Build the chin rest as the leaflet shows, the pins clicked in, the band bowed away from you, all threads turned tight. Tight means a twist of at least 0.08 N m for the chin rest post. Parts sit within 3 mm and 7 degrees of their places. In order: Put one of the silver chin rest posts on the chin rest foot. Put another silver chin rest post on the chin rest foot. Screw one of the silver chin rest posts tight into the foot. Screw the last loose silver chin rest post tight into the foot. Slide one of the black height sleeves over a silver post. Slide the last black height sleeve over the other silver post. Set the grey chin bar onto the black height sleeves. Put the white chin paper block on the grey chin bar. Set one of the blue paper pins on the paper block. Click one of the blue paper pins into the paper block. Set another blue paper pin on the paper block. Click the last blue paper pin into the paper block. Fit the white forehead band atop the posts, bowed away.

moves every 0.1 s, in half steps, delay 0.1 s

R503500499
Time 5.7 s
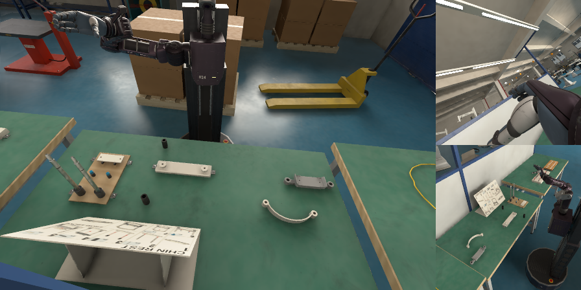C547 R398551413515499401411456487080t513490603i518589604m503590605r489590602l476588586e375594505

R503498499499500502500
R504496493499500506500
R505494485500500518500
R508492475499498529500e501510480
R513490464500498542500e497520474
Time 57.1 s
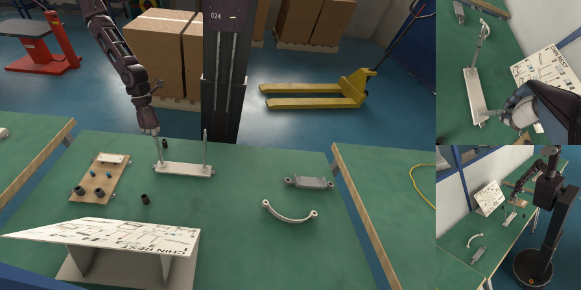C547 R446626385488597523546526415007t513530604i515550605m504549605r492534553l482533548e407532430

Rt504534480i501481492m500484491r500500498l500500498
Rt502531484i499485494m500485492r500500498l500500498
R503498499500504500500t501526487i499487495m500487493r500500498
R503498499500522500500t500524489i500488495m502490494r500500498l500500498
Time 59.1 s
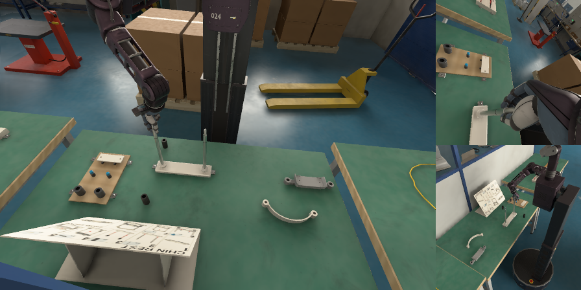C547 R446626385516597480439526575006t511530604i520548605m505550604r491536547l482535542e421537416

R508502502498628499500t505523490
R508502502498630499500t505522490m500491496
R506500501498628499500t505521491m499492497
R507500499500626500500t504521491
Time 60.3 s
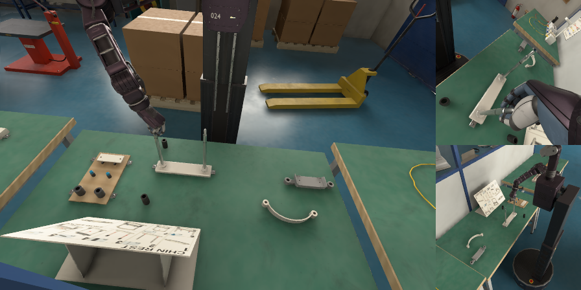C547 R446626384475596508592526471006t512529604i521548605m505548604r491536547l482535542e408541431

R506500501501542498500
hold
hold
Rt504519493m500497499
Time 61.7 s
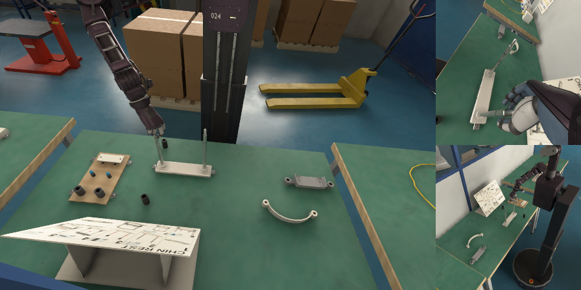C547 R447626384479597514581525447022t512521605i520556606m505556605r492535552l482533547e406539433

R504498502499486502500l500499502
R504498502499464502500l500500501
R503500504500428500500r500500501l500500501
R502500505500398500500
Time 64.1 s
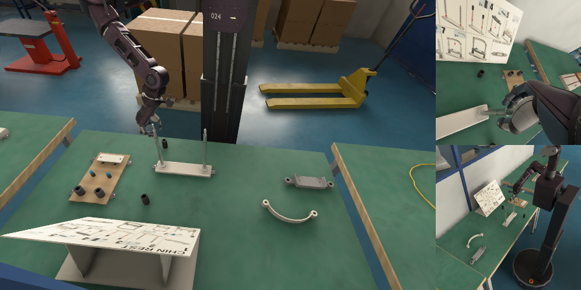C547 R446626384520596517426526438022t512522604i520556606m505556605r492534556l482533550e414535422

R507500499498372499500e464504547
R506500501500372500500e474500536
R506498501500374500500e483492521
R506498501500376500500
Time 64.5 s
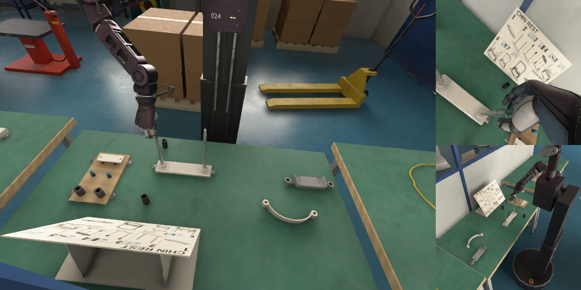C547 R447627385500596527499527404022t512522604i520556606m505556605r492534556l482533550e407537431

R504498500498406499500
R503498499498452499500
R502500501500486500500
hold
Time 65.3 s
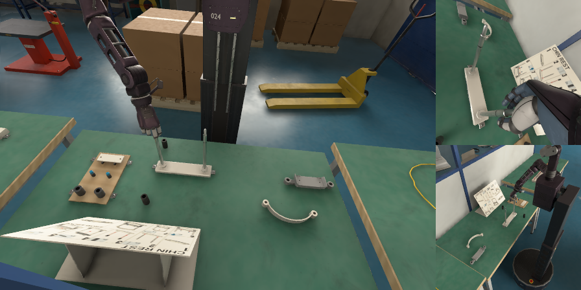C547 R446626384487597523548526416017t512524605i520553606m505554605r492534556l482533550e408532429

Rt500505500i500496500m500496500
Rt501505498i500497499m500498499
Rt502519493i498491496m500492496r500500498l500500498
Rt503522490i498490495m500491495l501500498
Rt503524489i498490495m500489494r500500497
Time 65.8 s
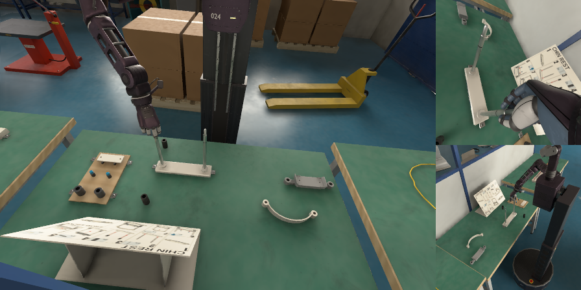C547 R446626385487597523548526416008t513528604i519547605m505550604r492534555l482533549e408532429

Rt503528486i498488495m499487493l501501498
Rt503529485i498488495m499486493r500500498
Rt503531484i497487494m499485492r500500498l500500498
Rt504532482i497487494m501484491r500500498l500500498
R502498496500504500500t504534481i497485493m502482491r500500498
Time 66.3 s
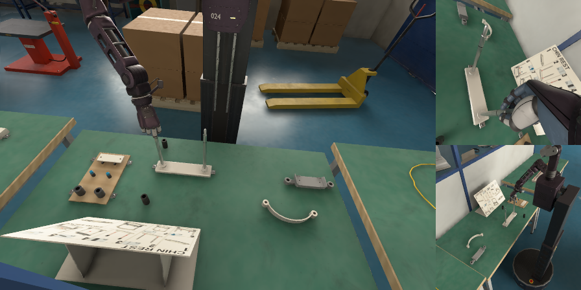C547 R446627385487597523548526416005t513530603i519546604m502549604r492534552l483533547e408532430

R499498497500524500500t503532483m504486493r500500498l500500498
R499498497500550500500t502530484i497487494m503487493r500500498
R499498497502584501500t499526488i496492497m502488494r500501498l500501498
R498500499502610501500t500520491i497493497m501491495
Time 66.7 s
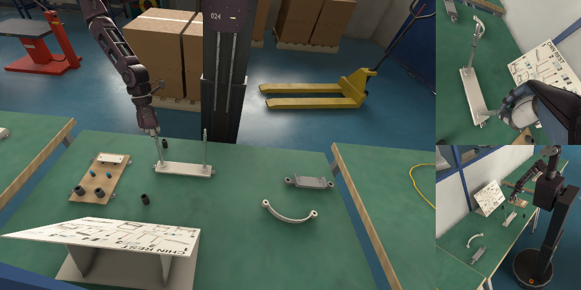C547 R446626385491597524535526410003t515531604i521544604m503549605r492534549l482533544e406534432

R497502496500626500500t499513494i498493497m502491496r500501499
R495500497500630500500t499509496i499496498m503494497l500501499e515534492
R496500500500630500500t499507497i499497499m502495498r500501499
R498500504500628500500t500510497i498497499e529516468
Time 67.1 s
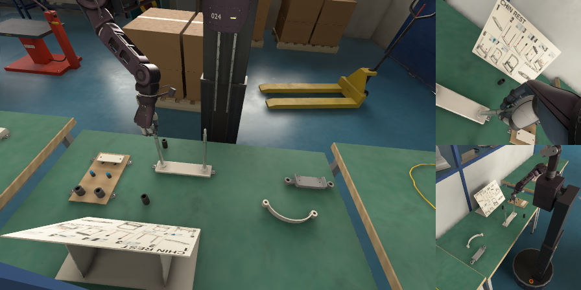C547 R446626385511597524461526412005t514530604i521545604m504550605r492535548l482534543e407542433

R500500504500628500500t501516494i498494498m501492497e536488449
R502500505500628500500t501519492i497492497m501490496r499501500e547462432
R501500507502628501500t501520492e548454434
R501500507500628500500t501519492e547466445
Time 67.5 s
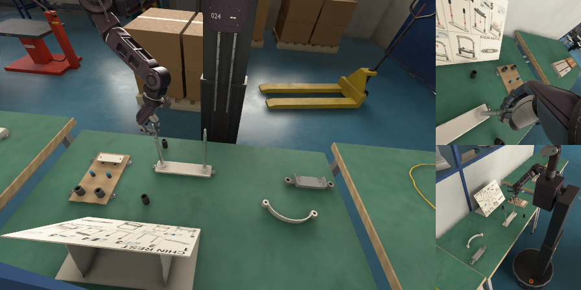C547 R446626385525597507407526472005t514530604i520545605m504550605r492536547l482535542e414541424

R503500508500630500500e536480462
R504500506500628500500t501517493i498493497e528490474
R505500507500628500500t501516493m501491496
R506500505498630499500t501515494i498494497
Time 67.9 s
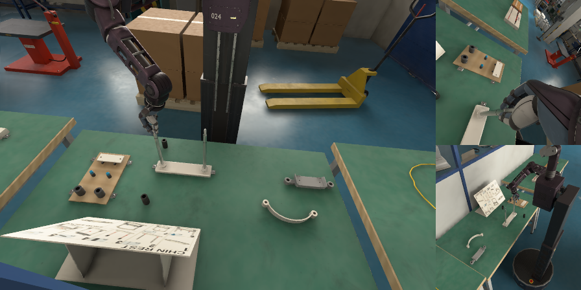C547 R446626385521597486419525552005t514530604i520546605m504550605r491536547l482535542e421536416

R506500505498628499500
R507500504498626499500m500492497e486514515
R509500504500628500500t500516494m500491497e482510518
R510500503500628500500t501517493i498493497m500490496e479508521
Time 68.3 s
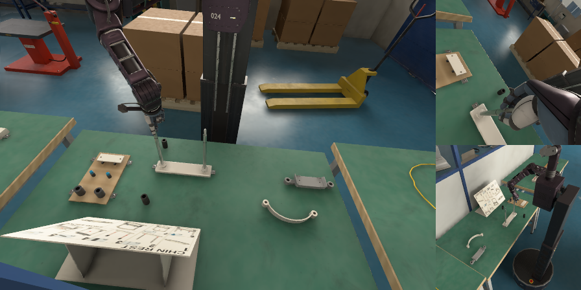C547 R446626385503597475488526596005t514530604i521546604m505550605r491536547l482535542e421539417

R509500500499626502500t501518493e472512531
R509500500497628501500
R508500497497628501500
R506500496500628500500
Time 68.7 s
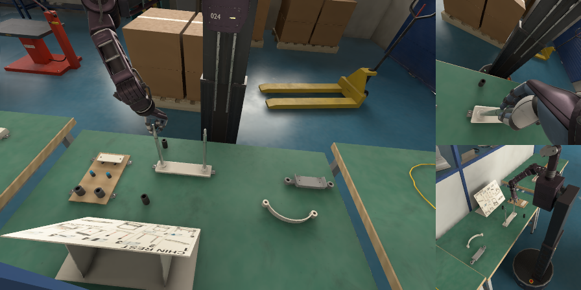C547 R446626385483597481565526572005t514530604i521545604m504550605r491536547l482535542e416541422

R506500496500628500500
R504500495499626502500t500517493i497495498m501492496
R503500495499620502500
R503500495500610500500e485474513
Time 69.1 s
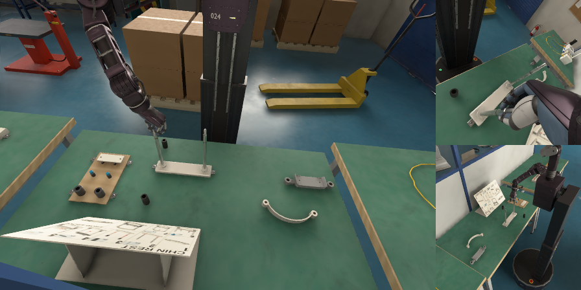C547 R446627385474597501597526498005t514530604i521545604m504550605r491536547l482535542e409540429

R504500497500580500500t501518493i498493497m500491496
R504500497500540500500t501519492m500490496
R504500497500512500500i498492497
Ri498493497
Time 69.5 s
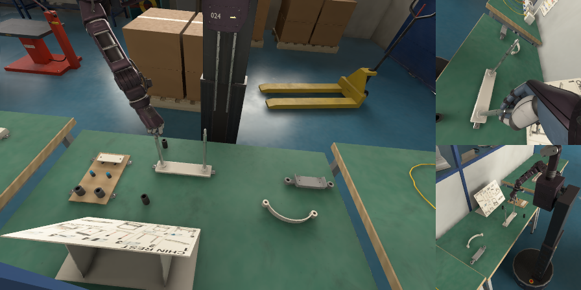C547 R446627385478597514581525448005t514530604i520545604m504550605r491536547l482535542e407536431

hold
Rt501513495i498496498m500494497
Rt500503499i500499499m500498499
Rt500499500i500502500m500502500
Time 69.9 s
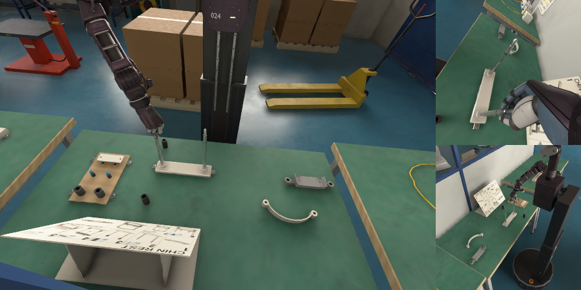C547 R446627385479597513581525447005t514529604i520545604m504550605r491536547l482535542e407536431

Rt500497500i500504500m500504500
R501498498t500494500i500509501m500508501r500500501l500500501
Rt499494500i500510501m501505501r500498503l500499503
Rt499495500i500508501r500499502l501497503
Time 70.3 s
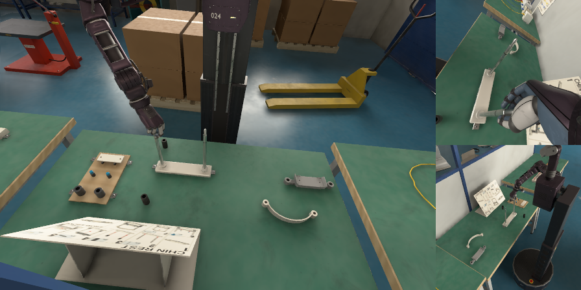C547 R446626384479597514581525447016t514524604i520551604m504555605r491536548l482535543e407536431

Rt499499500r500499505l500499503
Ri500501500
Rl500500502
R504500502502494501500r500500502
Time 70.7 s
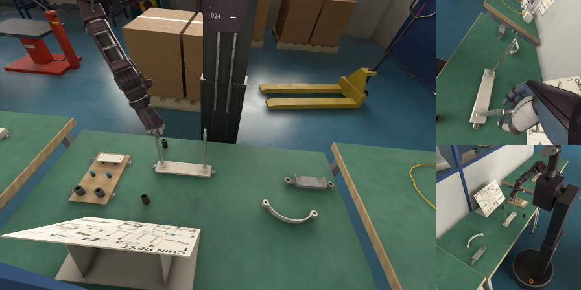C547 R446626384479597514581525447022t513522604i520557605m505556606r491534553l481534546e407536431

R504500502500474500500
R503500504500446500500r500500501l501500501
R503500504500412500500r500500501l501500501
R504498506500388500500l500500501
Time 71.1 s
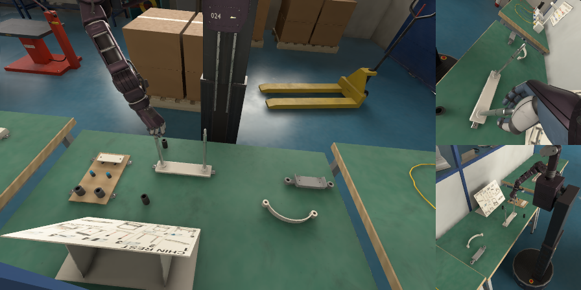C547 R446627385476597509591526468022t513522604i520557605m505556606r491534554l482533548e408537431

R505498504500376500500l500500502
R502498505500372500500r500499501
R502498505500372500500
R500500504500370500500
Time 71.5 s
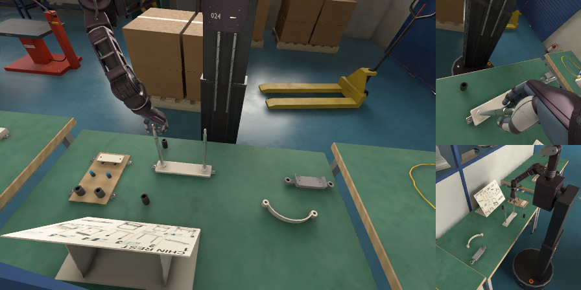C547 R446627385477597488586526545022t513522604i520557605m505556606r491534555l482533550e412541426

R498500504500370500500
R498500504499372502500e528488469
R499498502497372501500e527476468
R497498501500372500500e526470470
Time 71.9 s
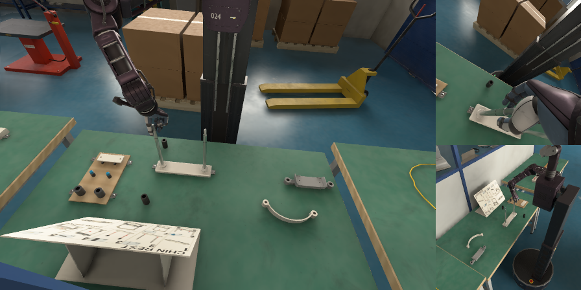C547 R446627385494597475521526594022t513522604i520557605m505556606r491534556l482533550e418541420

R498498499500372500500
R498498499500372500500
R498498499500372500500e507478490
R498498499500372500500
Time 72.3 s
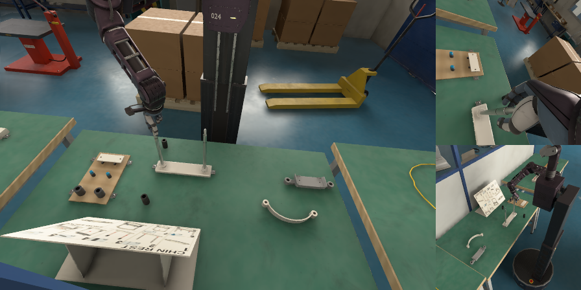C547 R446627385516596479442526577022t513522604i520557605m505556606r491534556l482533550e422536415

R499498497499372502500
R502500496499374502500e483490512
R502500496500372500500e470502525
R503500499500372500500e455516542
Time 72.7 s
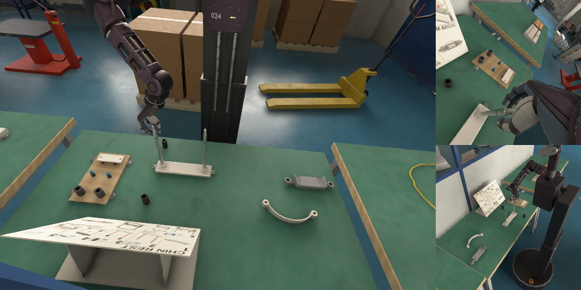C547 R446627384526597498404526505022t513522604i520557605m505556606r491534556l482533550e421532415

R503498499500374500500e450522551
R505498498500374500500e451518554
R505498498500374500500e456516554
R507500499498372499500e463512549
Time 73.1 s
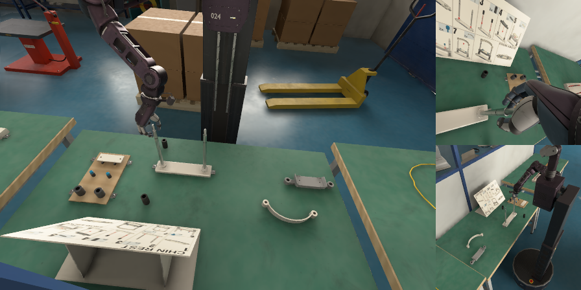C547 R446627385518596519433526431022t513522604i520557605m505556606r491534556l482533550e413536424

R505500498498370499500e467506544
R506500501500372500500
R506498501500372500500
R506498501498386499500
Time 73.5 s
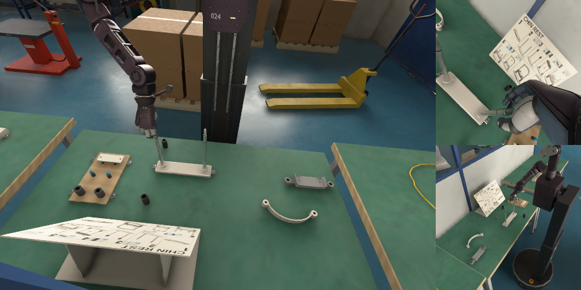C547 R446627385497596526509527404022t513522604i520557605m505556606r491534556l482533550e407536431

R504498497498428499500
hold
hold
hold
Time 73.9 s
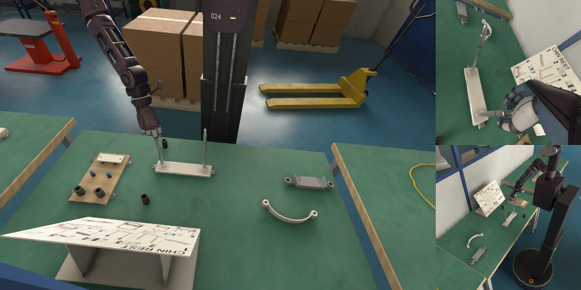C547 R446627384487597522548526416022t513522604i520557605m505556606r491534556l482533550e409530427

hold
Rt500502500i500499500m500497499
Rt500505500i500496500m500494500
Re493506510
Rt500504500i499496500m500495500
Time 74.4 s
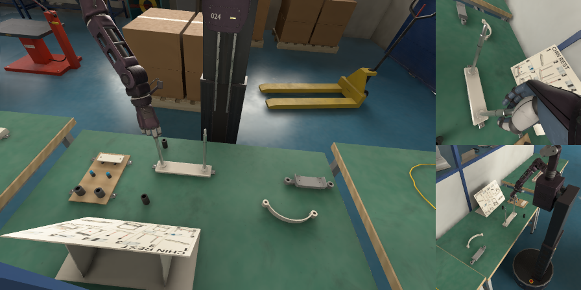C547 R446627384487597522548526416018t513524604i520555605m505554605r491534556l482533550e409530427

Rt500499500i499496500
Rt500499500i500496500
Rt501512497i499496499m500495498r500500499
R504498502t503525490i498491496m500489494r500500497l501500498
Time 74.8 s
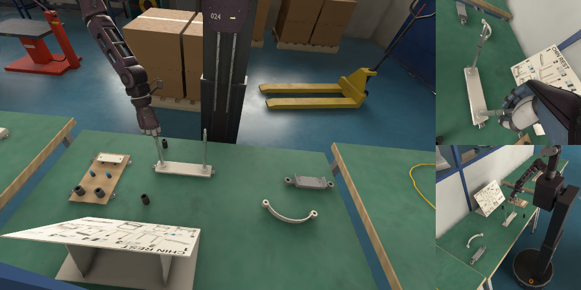C547 R446627384487597522548526416012t513525605i520550605m505549605r491534556l482533550e408531428

Rt502522492m500490495
Rt502524489i499491496m499488493
Rt503527487i499490495m499485492r500500498l501500498e497510505
R504498502i499490496r500500498
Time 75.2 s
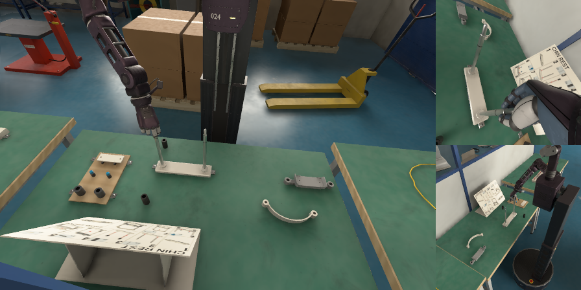C547 R446627384487597522548526416007t513528604i519548604m505549605r491533553l482533548e408531428

Rr500500498l500500498
Rt503529485i498489496m499484491r500500498l500500498
Rt502524489i498492497m499486493r500500498
R504498502500516500500t502523490r500500498l500500498
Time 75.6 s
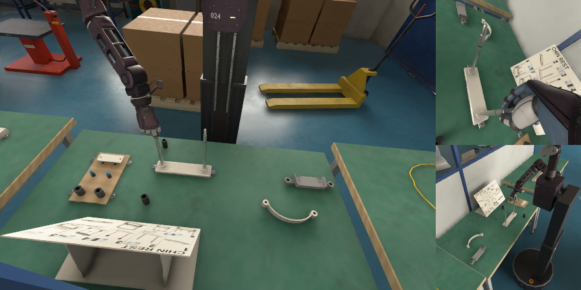C547 R446627384487597522548525416006t513529604i520548604m505549605r492533551l482533546e408532429

R504498502500538500500t503524489r500501498e489530522
R504500502502570501500t503525489l500501499
R501500503502600501500t503524490m498487494l500501499
R501500503500620500500t503522490i498493497m498488494r500501499
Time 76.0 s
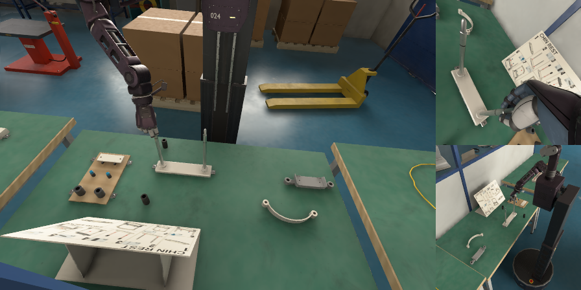C547 R446627384495597525519526405007t513528604i520548604m506549605r492534548l482534544e406536433

R501500503500628500500
R499500502500630500500t502521491r500501499l500501499e520528483
R498500504500632500500t503523490m500486493r500501499
R500500504500632500500t503524489i498491496e534496452
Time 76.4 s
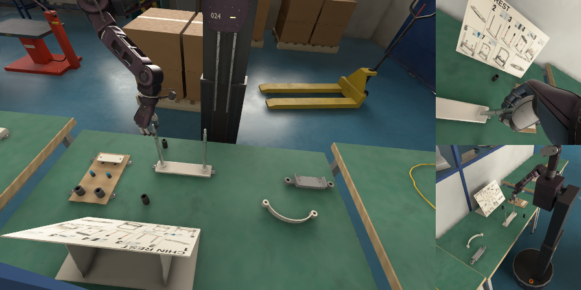C547 R446627385516597521442526423007t513529604i519548604m504549605r492535547l482535543e408544433

R502500505502630501500m500486492r500501499e543470434
R503500504502630501500e549452428
R502498505502632501500t503526488i499489496m500485492e548458439
R504498506500632500500t503528486i499488495m501485491e543470452
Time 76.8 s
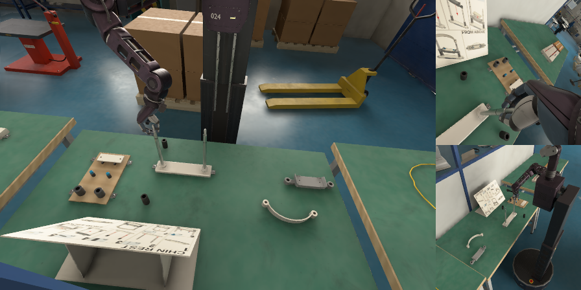C547 R446627385526596501404526495006t513529604i519549604m504548605r492536547l482535543e415540423

R505498504500628500500m500484491
R505498503500630500500t502527487i497489496m499484491
R503500504502628501500t503524488i497486495m501495498
R502500505500630500500t503522489i497486494m501498499
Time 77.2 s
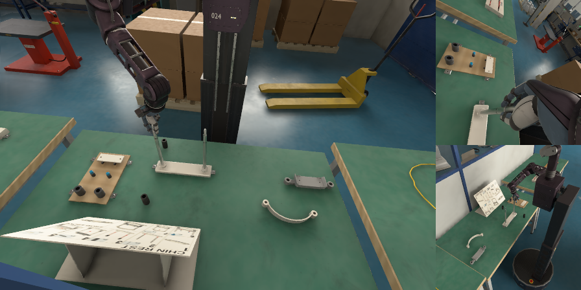C547 R446627385518597481433526570001t512532603i520551605m504540601r492536547l482535543e421538417

R505500504500628500500t502520490i498489496m501499500
R505500504500630500500t502518492i497491496m501500500
R505500504500628500500t502515494i497492497m501501501e482510518
R505500504500628500500t501514494i497493497m500502501
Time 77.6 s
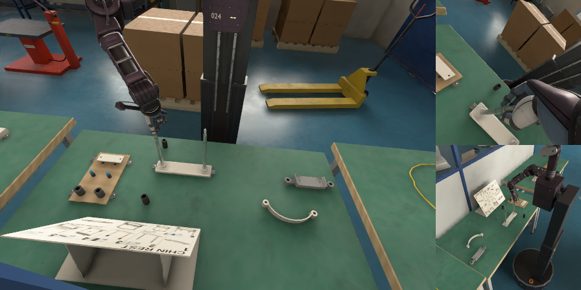C547 R446627384497597474511526596002t513532603i522551605m505541602r492536547l482535543e420542419

R505500504500628500500t501513495i497491497
R505500503500628500500t501514495i497489496m500503502
R505500503498630499500t501517492i497488495m501501501
R506500501498628499500t501519491i497487495
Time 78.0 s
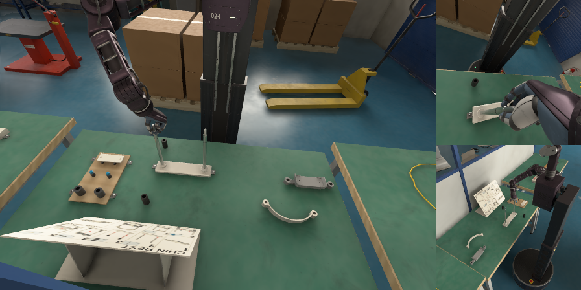C547 R446627384478597486580526555002t513531604i521550604m504541602r492536547l482535543e415543424

R506500501498628499500t502521491i496486495m500499501e466488537
R506500501500622500500i496485495
R504500500500616500500i497488496m500501501
R504500500498594499500t501519492i498490496m501503501
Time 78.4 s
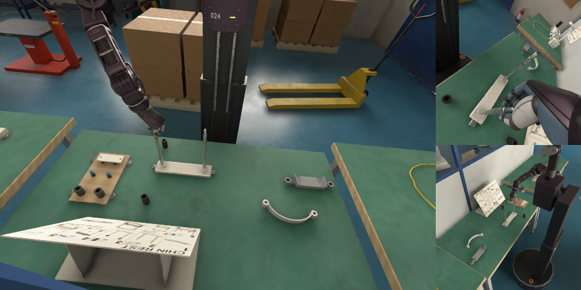C547 R446627384475596507593526476002t513530604i520550605m504540602r492536547l482535543e409541431

R506500501498552499500t500516494i498492497m501505502
Rt500512496i498493498m501506503
Rt500511497m501507504
Rt500510497i498493498
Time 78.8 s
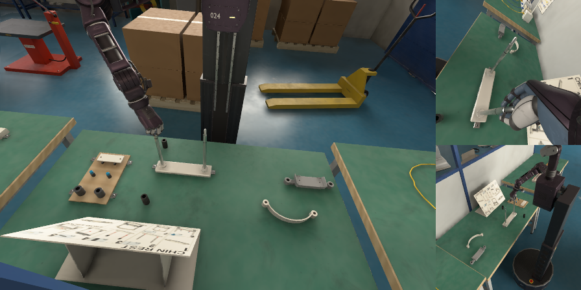C547 R446627384479597515581526447003t513530604i520550605m504541603r492536547l482535543e406539433

Rt500508497i499495498m501505503
Rt500503499i499498499m500502501
Rt500499500i500501500m500501500
Rt500498500i500503500m500504500
Rt500496499i500505500m500506500
Rt500494499i500507500m500515502r500499501l500500501
Rt500494499i500504500m501518503r500498505l501498504
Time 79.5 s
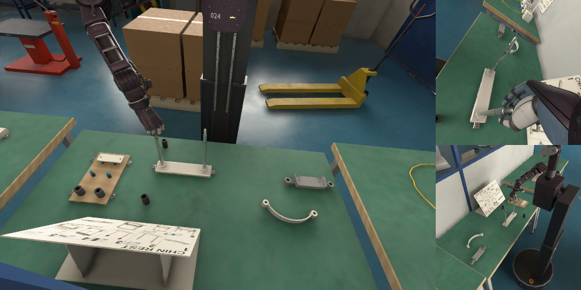C547 R446627384479597515581526447009t513526604i521553605m504542601r492536547l482535543e407539433

Rt500496500m501515503r500499504l500499503
Rt500499501m501504502r500499506l501499505
R501498503500500500500t500501501
R502498501500498500500i499499500m500497500r500499504l500499503
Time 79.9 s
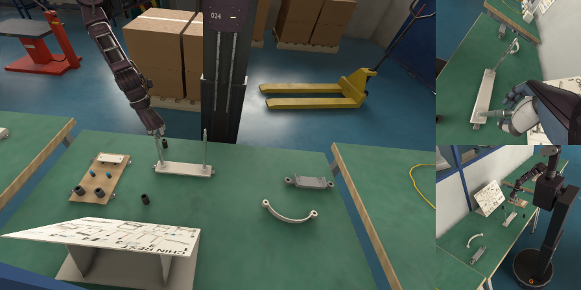C547 R447627384479597514581526447025t513521604i521557605m505560605r492534551l482534546e407540433

R502498501500480500500
R504500502499458502500l500500501
R503500504499424502500
R504500506500394500500
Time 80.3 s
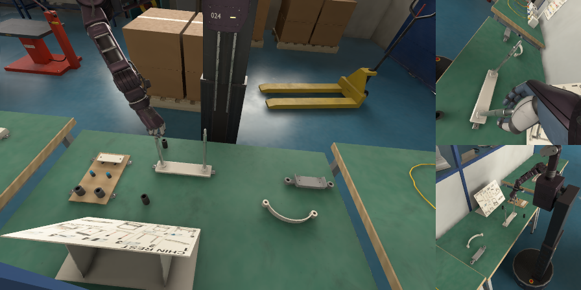C547 R446627384477597511587526458022t513522605i520556605m505557605r492533555l482533549e407540433

R502498505500374500500
R504498506500370500500
R502500505500370500500
R500500504500372500500e535500461
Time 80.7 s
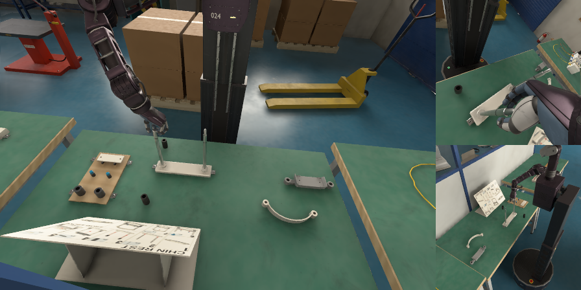C547 R446627385475597492592526530022t513522605i520556605m505557605r492533555l482533550e412543428

R498498504500372500500
R496498503500372500500e533480460
R496500503500372500500
R497498501499372502500
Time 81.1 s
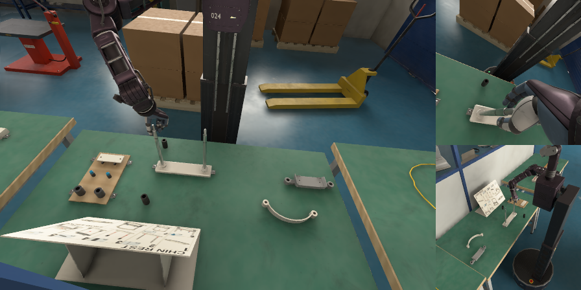C547 R446627385491597476537526589022t513522605i520556605m505557605r492533555l482533550e418542421

R497498501499372502500e516480481
R498498499500372500500
R498500499500372500500
R501500498500372500500
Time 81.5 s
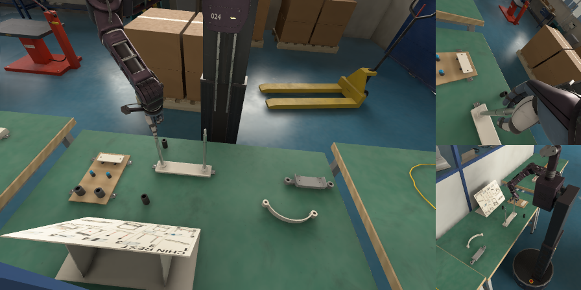C547 R446627385512597477456526586022t513522605i520556605m505557605r492533555l482533550e422538416

R501498498500372500500
R501498498500372500500
R502498496500372500500
R504500497500374500500e469496527
